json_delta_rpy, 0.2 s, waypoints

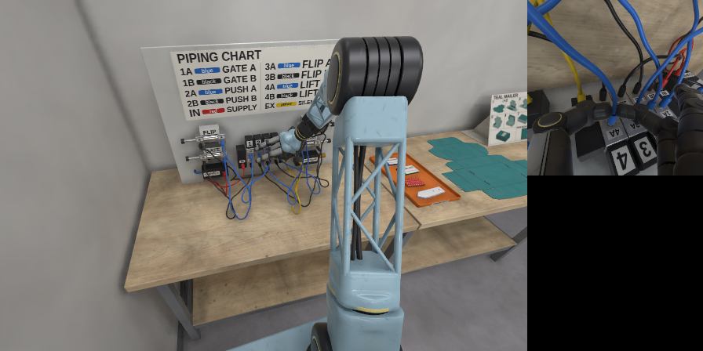R 815 -113 152, 43 37 -82, -6 92 39, 2, tips 0 -16 157, 30 99 175, 0 9 160, -30 98 175. Base. Head -16 40. Camera 21 180 750, 74 -21 -64, -28 -96 0

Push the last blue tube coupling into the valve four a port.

{"arm": {"position": {"x": 8.9, "y": 0.1, "z": 1.9}, "rotation": {"roll": -0.1, "pitch": -0.1, "yaw": 0.1}, "grip": 0.00, "thumb": {"thumb_x": 0.0, "thumb_y": 15.0, "thumb_z": -8.5}, "index": {"index_x": 0.0, "index_y": -2.0, "index_z": 0.0}, "middle": {"middle_x": 0.0, "middle_y": -23.5, "middle_z": -16.0}, "ring": {"ring_x": 0.0, "ring_y": -0.8, "ring_z": 0.1}}, "base": {"forward": -0.1, "left": 0.0, "turn_left": 0.0}}
